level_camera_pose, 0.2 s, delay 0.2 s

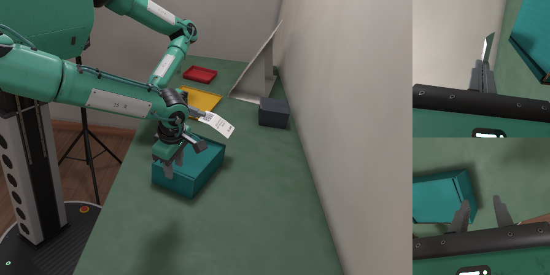R -24 571 717, 9 98 20, -45 21 -87, 40. L 49 578 1036, 93 9 -37, -8 100 3, 0. Base. Camera 731, 6 54 84, 99 -11 0
R494643429509598520455521413040 L512644509593509463492600503000 B500500500

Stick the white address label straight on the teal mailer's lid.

L497646488589509456492600504000
